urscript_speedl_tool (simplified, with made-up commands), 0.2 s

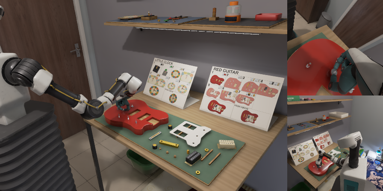R -185 666 1258, 0 100 0, -83 0 55, 10, tips 16 25 107, 19 54 108, 7 45 63, -10 43 56, -22 41 50. Base. Camera 1504, -3 41 91, 100 8 0

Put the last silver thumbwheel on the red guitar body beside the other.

speedl(in_tool([0.002, -0.001, 0.005, 0.00, 0.00, 0.00]), a=5)
rq_move(255)
set_thumb([0.000, 0.000, 0.000])
set_index([0.000, 0.000, 0.000])
set_middle([0.000, 0.000, 0.000])
set_ring([0.000, 0.000, 0.000])
set_little([0.000, 0.000, 0.000])
set_base([0.000, 0.000, 0.00])
